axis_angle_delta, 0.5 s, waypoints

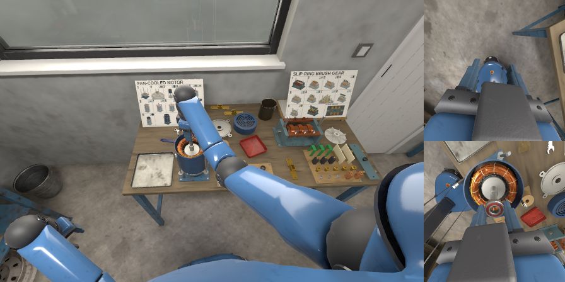R 639 -37 305, 1 0 -100, 89 -45 1, 38. L 333 443 224, 13 12 -98, 67 -75 0, 58. Base. Head -13 53. Camera 103 -16 953, 59 -13 -80, -22 -98 0

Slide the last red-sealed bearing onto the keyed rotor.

right position: 0.0 0.2 -0.8; rotation: 0.17 0.99 -0.01 0.5; gripper: 0.0
left position: 0.0 0.0 0.0
base: 0.0 0.0 0.0
head: 0.1 -0.1
